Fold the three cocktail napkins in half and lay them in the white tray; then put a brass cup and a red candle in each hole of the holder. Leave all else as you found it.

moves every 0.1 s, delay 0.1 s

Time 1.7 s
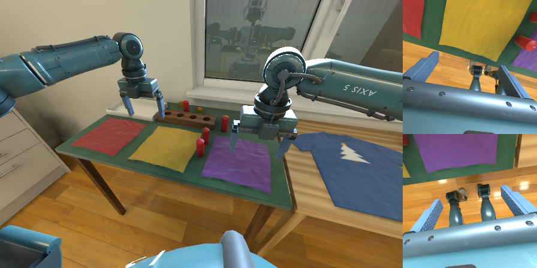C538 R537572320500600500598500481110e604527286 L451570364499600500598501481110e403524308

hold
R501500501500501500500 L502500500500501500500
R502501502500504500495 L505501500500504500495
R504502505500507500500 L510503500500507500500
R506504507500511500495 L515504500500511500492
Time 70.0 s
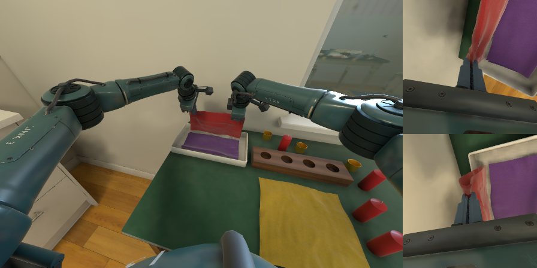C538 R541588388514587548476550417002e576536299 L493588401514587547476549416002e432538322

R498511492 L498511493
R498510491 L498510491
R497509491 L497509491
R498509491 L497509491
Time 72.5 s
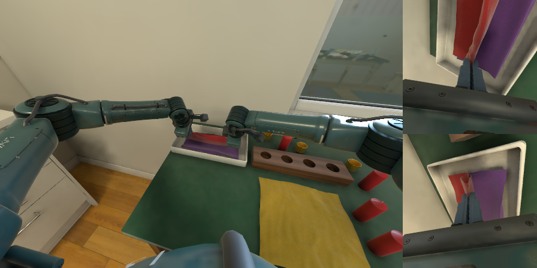C538 R536607369514586548477550417002e586541297 L488606383514587548477550416002e417544317

R497510489499500501500 L497510490500500501500
R497510490 L497510490499500501500
R497509491 L497510490
R497508492499500500500 L498508492
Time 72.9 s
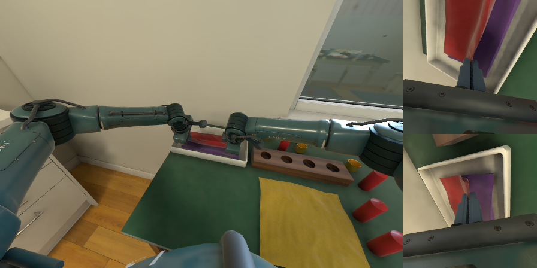C538 R535611365513587548476549416002e587543296 L487611378513587548477549416002e415545317

R499505494 L498505494
R499503497 L499502497
L500501499
hold
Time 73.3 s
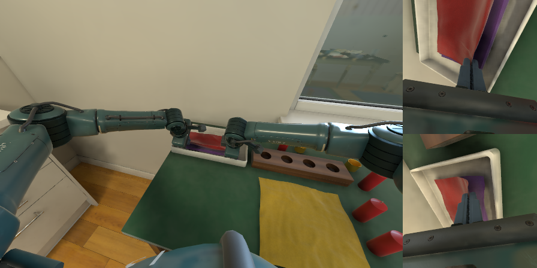C538 R534613363513587547476549416002e587544296 L486613376513587547477549416002e414546316

hold
R500500500500500500517 L500500500500500500516
hold
hold
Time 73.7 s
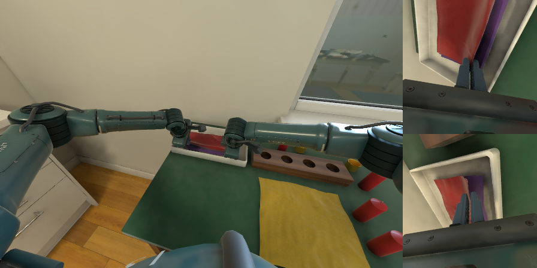C538 R534613363513587547476549416014e587544296 L486613376513587547477549416014e414546316

hold
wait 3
R500498498 L500498498499500500500
R499496496 L499496496
R498492493499500500500 L499492493498500501500
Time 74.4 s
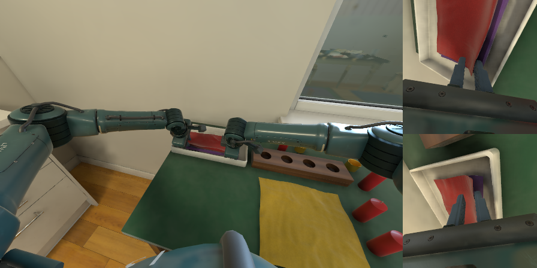C538 R534612362513587547476549416019e587544296 L486612376513588547477548416018e414546316

R498490492497499500500 L498490491498500501500
R498488492497499501500 L498489491497501501500
R498488492497500501500 L497489492497501501500
R498488492497500501500 L498487493497500501500
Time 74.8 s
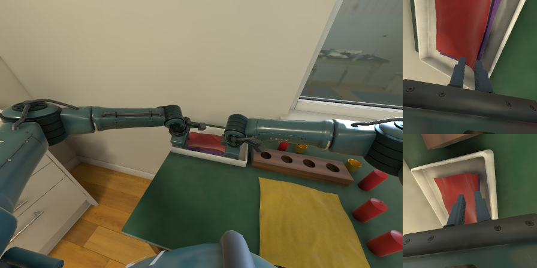C538 R533609359512589545477546414019e588542296 L485609373512589544476546414018e413544316

R498488492497500501500 L498487492497500500503
R498487493497500501500 L498487492497500500500
R498487493497500501503 L498488493497500501500
R498487493497500500500 L498487493497500501500
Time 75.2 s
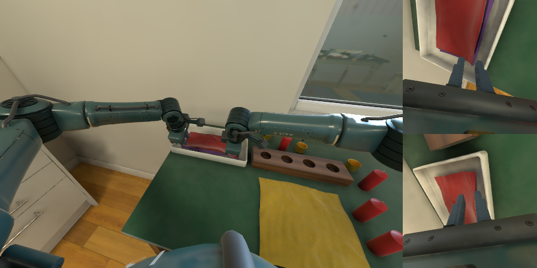C538 R532603356511591540476542412020e590538295 L484603369511591540475542412021e411541315

R499488493497500500500 L498488493496500501500e499490499
R498490495497500501500 L498490495
R499493497 L499493497498500501500
L500497498
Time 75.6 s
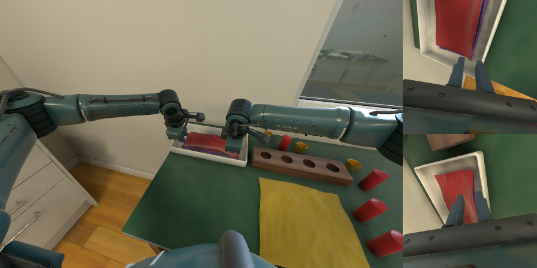C538 R532598353510593537475538411022e590536295 L483598367510593536475538411021e410538315

hold
hold
hold
R504500496499500500500 L504500496
R509500491498500500504 L509500491499500500504
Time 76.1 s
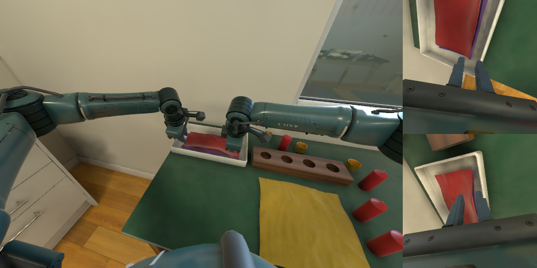C538 R532598353510593536475538411022e590536295 L483598366510593536475537411021e410537315

R517499484497500501500 L517499485497500501500
R522499478497500501507 L523499479496500501504
R529499473496500501500 L529499473496500501500
R533499469495500501504 L532499469495500502504
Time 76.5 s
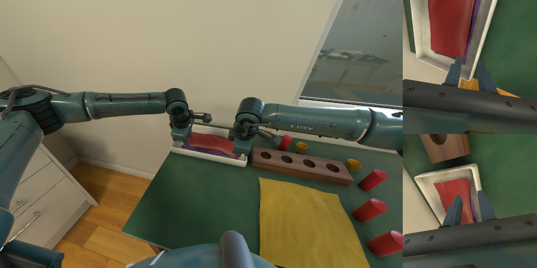C538 R539597346509594533475534409029e600535289 L491597359509594532475533409029e417537317

R535498467494501502500 L535499467494501502500
R535498467494501502503 L536498466494501501503e531495509
R534499467493500501500 L535498466494500501500
R534499467493500501504e529496468 L535498466494500502504
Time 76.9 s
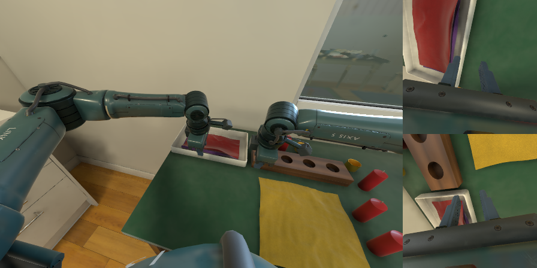C538 R554597332507597525473526407036e615535277 L505597346507597524473525407036e429535321

R535499467494500501500 L535499467494500502500
R535499466494500502504 L535499467494501501504
R535499466494501502500 L535499466494501501500
R535498467494501501503 L535498466494500501504
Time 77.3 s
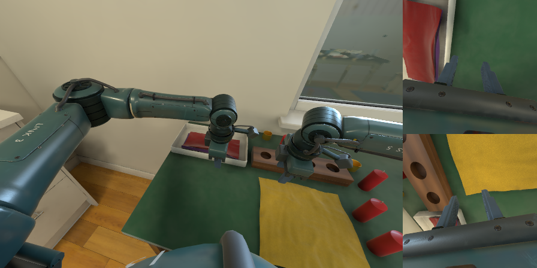C538 R566596320505598517473518405044e624535265 L518596333505598517472518406044e440536323

R535498467494500501500 L535498467494500502500
R534499467494500501504 L535498467494500502503e540500496
R534499467494500501500 L535498467495500501500e539499494
R534499467493500501504 L535498467495501501504e538500492
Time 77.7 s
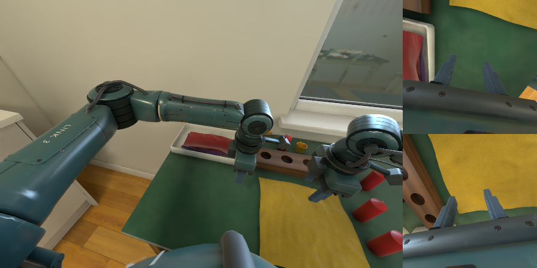C538 R582596304502600509472509404051e633537243 L535595318502600508472508404051e461536321

R534501468494500502500 L534501467494501501500e538502490
R532505470495501502500 L532505469495500501500e535505489
R527518475496501501500 L527518476497500501500
R521529482 L521529483
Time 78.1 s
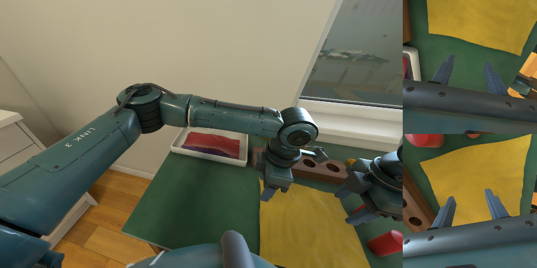C538 R596597291500600501471501404055e636539225 L548597305500600501472501404055e476538317

R513535491 L512535491
R505532497 L505533496
R501525500 L501526499
R500517500 L500518500
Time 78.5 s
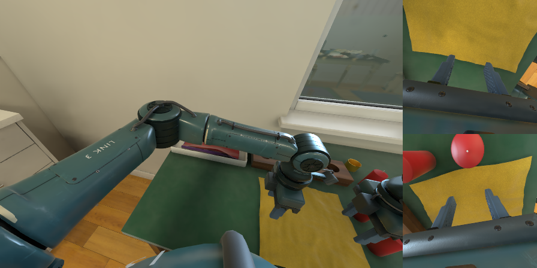C538 R601610287500600499471499404055e636541223 L553610301500600501471500404055e480546315

R500509500 L500509501
hold
hold
hold
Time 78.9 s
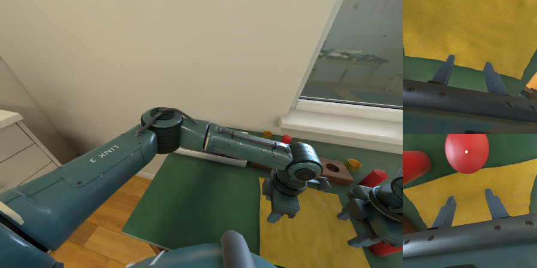C538 R601614287500600499471499404055e636542223 L553614301500600501471501404055e480547315

R501501500 L500502499
R502504500 L500504499
R503508500501500500500 L500508498
R504510500 L500510497499499500500
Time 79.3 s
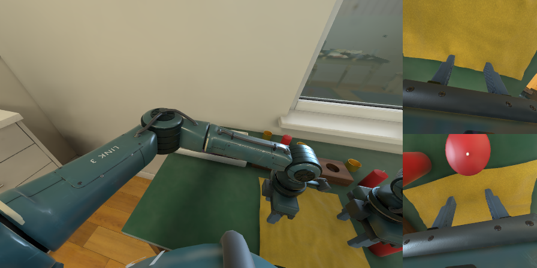C538 R601615287500600500471500404055e636542223 L553615301500600501471501404055e480548315

R504509499 L500510497
R503507500 L500507499
hold
L500501500
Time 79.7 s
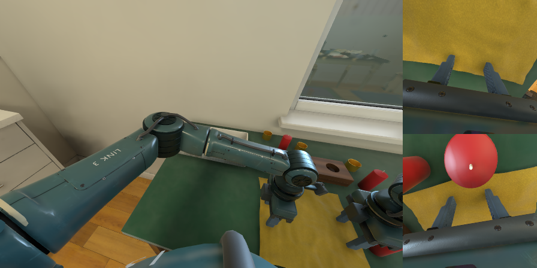C538 R603618287500600500471500404055e636542223 L553618300500600500472500404055e480550314

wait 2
R500501500 L500501500
R500502500 L500502500
R500504500 L500504500
R500504500 L500504500
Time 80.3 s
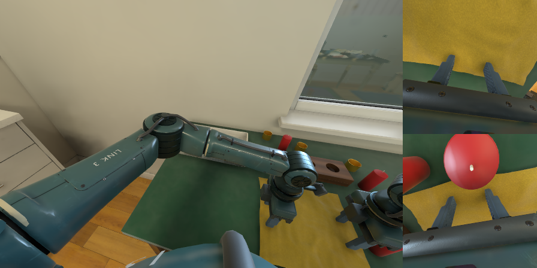C538 R603619287500600500471500404055e636542223 L553619300500600500472500404055e480550314

R500504500 L500504500
R501503500 L500504500
R501504500 L500504500
R500504500 L500505500
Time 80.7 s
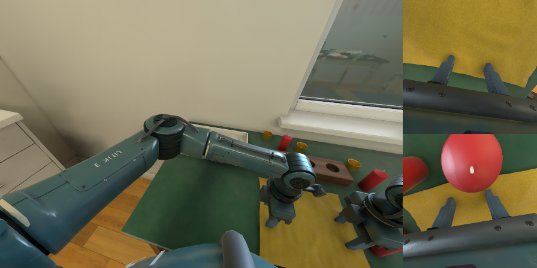C538 R603620287500600500471500404055e636543223 L553620300500600500472500404055e480551314

hold
L500504500
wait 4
R501503500500500500492 L500503500499500500493
hold
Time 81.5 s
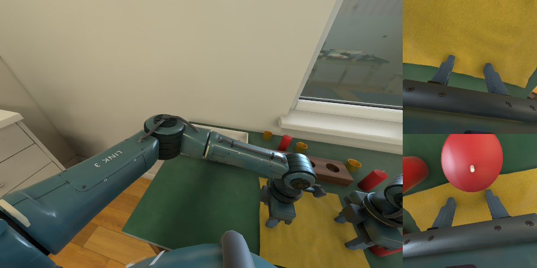C538 R603620287500600500471500404055e636543224 L553620300500600500472501404055e480551314

L500504500
hold
R500503500500500500496 L500504499499500500495
hold
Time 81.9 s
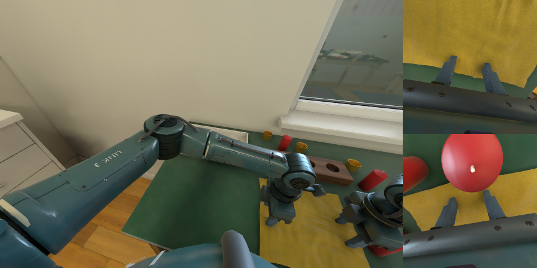C538 R603620287500600500472500404045e636543224 L553620300500600500472501404045e480551314

hold
R500504500
R500504500501500500494 L500504499499501500494
hold
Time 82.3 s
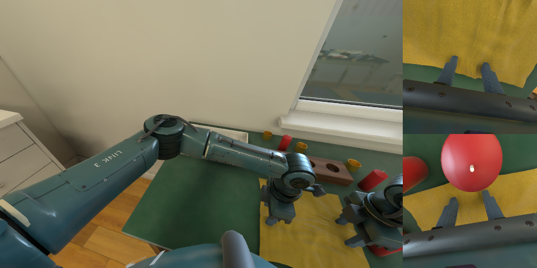C538 R603620287501600500472500404041e636543224 L553620300501600500472501404041e480551314

R501503501
R500501501500500500500 L500501501500500500500
hold
hold
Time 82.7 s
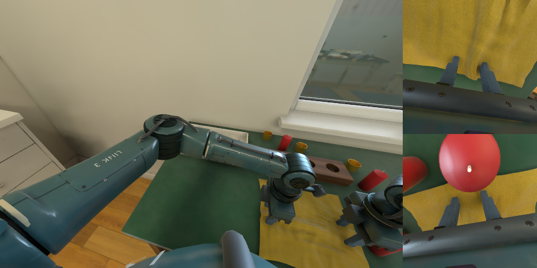C538 R603620287501600500471500404039e636543224 L553620300501600501471501404039e480551314

L500501500
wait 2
L500502500
R501502500 L500503500
R501503500
L500504500
hold
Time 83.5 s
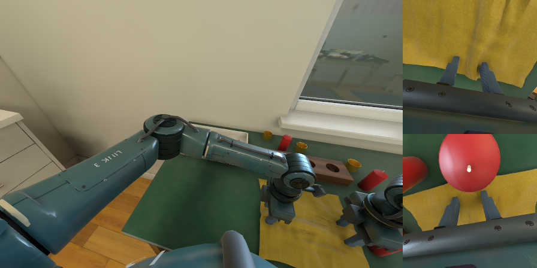C538 R603620287501600500471500404039e636543224 L553620300501600501471501404039e480551314

R500504501
hold
hold
hold
R501503500
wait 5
R500504501500500500493 L500504500500500500493
hold
hold
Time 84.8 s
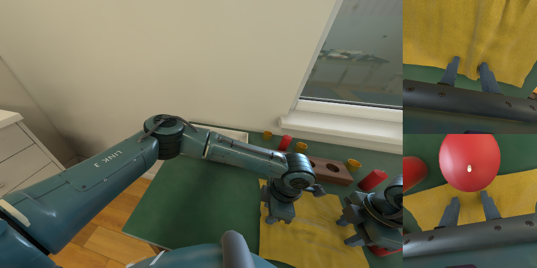C538 R603620287501600500471500404035e636543224 L553620300501600501471501404033e480551314

R501503500
R501503500500500500495 L501504501500500500496
hold
hold
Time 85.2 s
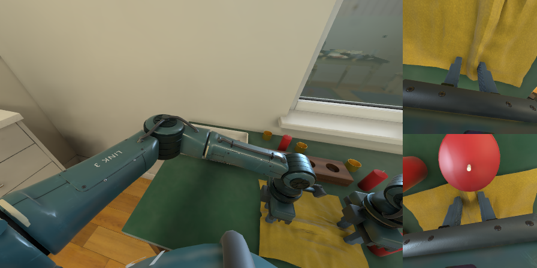C538 R603620287501600500471500404029e636543224 L553620300500600501471501404030e480551314

R501504501
R501504501501500500495 L500503501500500500494
hold
R501504500500500500500 L500504501
R501503501
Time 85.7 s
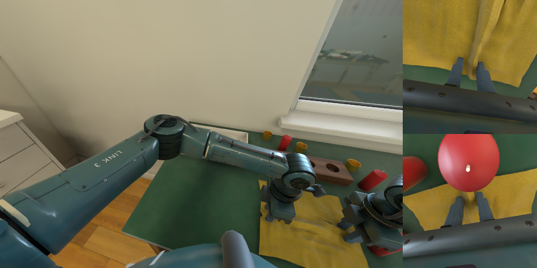C538 R603620287501600500471500404025e636543224 L553620300501600501471501404024e480551314

R501503501500500500495 L500504500500500500495
hold
R501504500
hold
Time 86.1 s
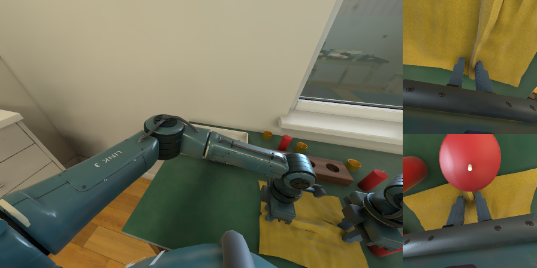C538 R603620287501600500471500404021e636543224 L553620300501600501471501404020e480551314

R501504500500500500494 L500504501500500500495
hold
R501503501
hold
R501504501500500500495 L500504501500500500494
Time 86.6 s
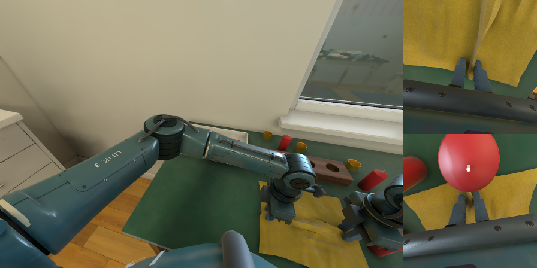C538 R603620287501600500471500404015e636543224 L553620300501600501471501404016e480551314

hold
hold
hold
R501503500500500500494 L500504501500500500494
R501504500500500500494 L500504501500500500494
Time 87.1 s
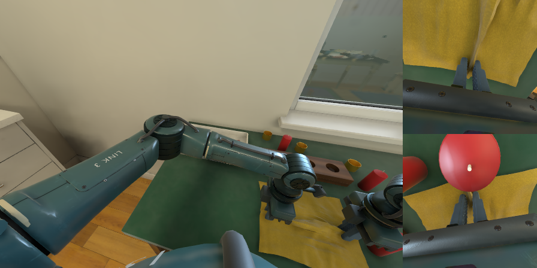C538 R603620287501600500471500404007e636543224 L553620300501600500471501404008e480551314

hold
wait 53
R500500501 L500500503
R500496501 L501496503
R500490501 L501490502500500500500
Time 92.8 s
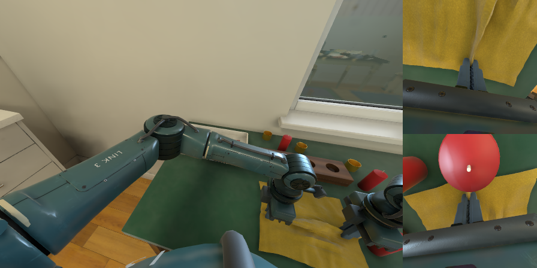C538 R602620287501600500471500404002e636543224 L553620300500600500471500404002e480551314

R500483499 L501483500
R499479499 L500478500
R499476500 L500476500500500501500
R499474500 L499474500
